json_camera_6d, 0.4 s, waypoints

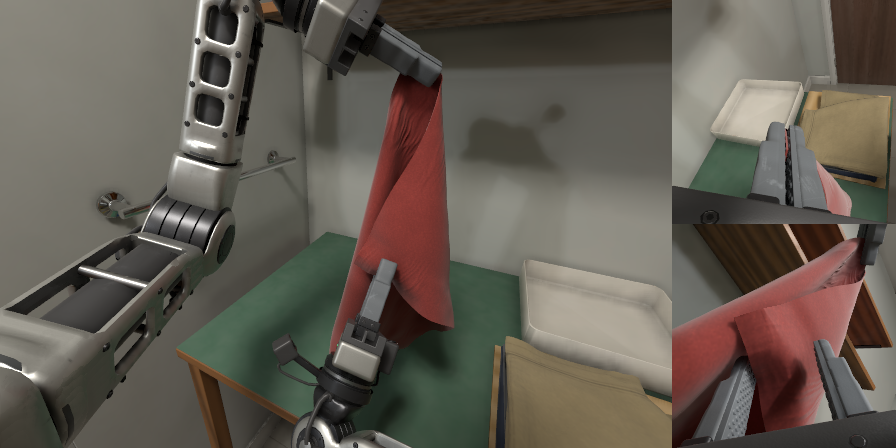R 64 64 395, 37 -90 22, -5 -26 -96, 45. L 97 -164 318, 88 43 18, -25 76 -60, 2. Base. Head 29 24. Camera 1262, 0 -91 -41
{"right": {"position": [0.064, 0.064, 0.395], "rotation": [-0.928, -0.346, 0.140, -0.050, -0.258, -0.965], "gripper": 0.045}, "left": {"position": [0.097, -0.164, 0.318], "rotation": [0.396, -0.488, -0.777, -0.248, 0.758, -0.603], "gripper": 0.002}, "base": [0.000, 0.000, 0.000], "head": [0.497, 0.420]}

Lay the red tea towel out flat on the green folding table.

{"right": {"position": [0.062, 0.061, 0.392], "rotation": [-0.928, -0.346, 0.141, -0.049, -0.261, -0.964], "gripper": 0.045}, "left": {"position": [0.097, -0.164, 0.318], "rotation": [0.396, -0.489, -0.777, -0.248, 0.758, -0.603], "gripper": 0.003}, "base": [0.000, 0.000, 0.000], "head": [0.497, 0.421]}
